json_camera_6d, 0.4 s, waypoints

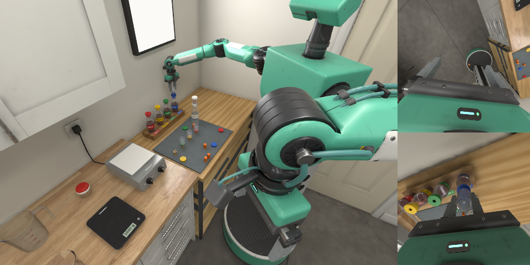R -199 -336 1503, 1 77 63, 64 -49 59, 33. L 104 155 350, 1 77 64, -30 -60 74, 110. Base. Camera 932, -1 -77 -64
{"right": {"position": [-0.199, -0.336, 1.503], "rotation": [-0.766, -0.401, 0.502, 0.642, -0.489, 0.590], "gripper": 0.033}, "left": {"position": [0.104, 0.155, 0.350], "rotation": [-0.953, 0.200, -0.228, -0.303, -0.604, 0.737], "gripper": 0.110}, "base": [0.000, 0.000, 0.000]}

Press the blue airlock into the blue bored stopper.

{"right": {"position": [-0.199, -0.319, 1.517], "rotation": [-0.767, -0.402, 0.501, 0.642, -0.490, 0.590], "gripper": 0.000}, "left": {"position": [0.104, 0.155, 0.349], "rotation": [-0.953, 0.200, -0.228, -0.303, -0.603, 0.738], "gripper": 0.110}, "base": [0.000, 0.000, 0.000]}
